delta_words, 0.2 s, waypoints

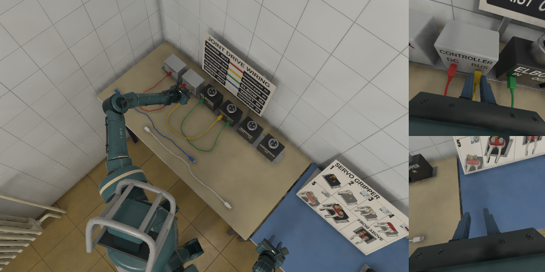R 358 1332 15, 48 71 51, 73 0 -69, 30. L -42 1412 792, 50 69 53, 73 1 -68, 15. Base. Camera 2262, 3 93 35, 100 -3 0

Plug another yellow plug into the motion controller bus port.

R right 1 tipaway 0 L right 8 away 8 tipaway 0 close 14 B500500501
